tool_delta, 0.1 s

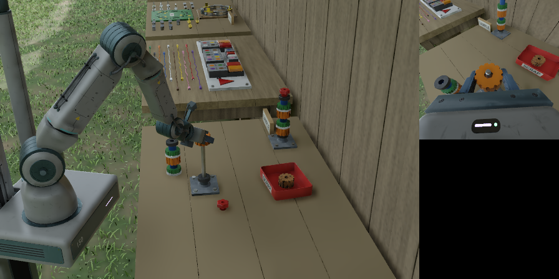R -43 808 1580, 44 56 70, 84 0 -54, 55. Base. Camera 1006, -1 46 89, 100 3 0

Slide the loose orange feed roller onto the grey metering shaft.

R466500522500500500490 B500500500
